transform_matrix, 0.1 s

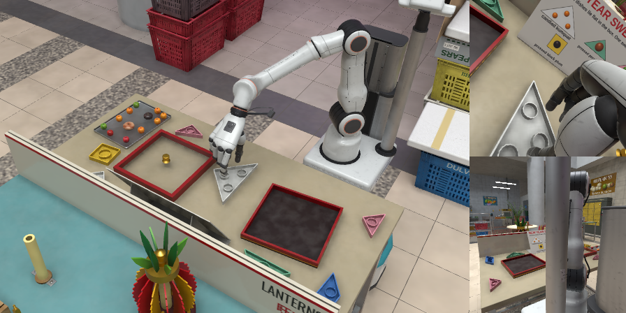R 491 -263 79, 0 0 -100, 100 3 0, 44, tips 22 21 177, 22 112 178, 9 62 106, -14 57 94, -30 55 85. Base. Camera 1664 502 1348, -63 -41 -66, -56 83 2
matrix: -0.031 1.000 0.000 0.491 1.000 0.031 0.001 -0.263 0.001 0.000 -1.000 0.079; gripper: 0.044; thumb: 0.022 0.021 0.177; index: 0.022 0.112 0.178; middle: 0.009 0.062 0.106; ring: -0.014 0.057 0.094; little: -0.030 0.055 0.085
base: 0.000 0.000 0.000

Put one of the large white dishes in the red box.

matrix: -0.029 1.000 0.001 0.491 1.000 0.029 0.002 -0.263 0.002 0.001 -1.000 0.064
